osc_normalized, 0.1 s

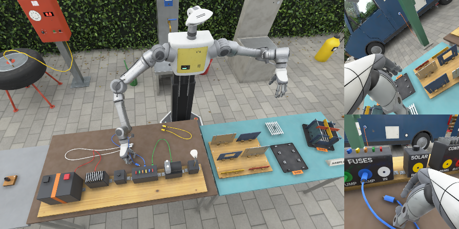R 632 -511 829, 27 47 -84, 87 -50 0, 11, tips 16 31 122, 18 71 124, 7 47 80, -11 43 71. L 440 509 1244, 0 0 -100, -100 0 0, 104, tips 9 10 133, 25 -112 135, 6 -113 135, -11 -113 131. Base. Camera 1230 -309 2114, -61 9 -79, 14 99 1

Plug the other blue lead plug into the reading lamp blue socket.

[0.056, 0.038, -0.025, 0.000, 0.000, 0.000, 0.78, 0.000, 0.000, 0.000, 0.000, 0.000, 0.000, 0.000, 0.000, 0.000, 0.000, 0.000, 0.000, 0.000, 0.000, 0.000, 0.000, 0.000, 0.000, -1.00, 0.000, 0.000, 0.000, 0.000, 0.000, 0.000, 0.000, 0.000, 0.000, 0.000, 0.000, 0.000, 0.000, 0.000, 0.000]
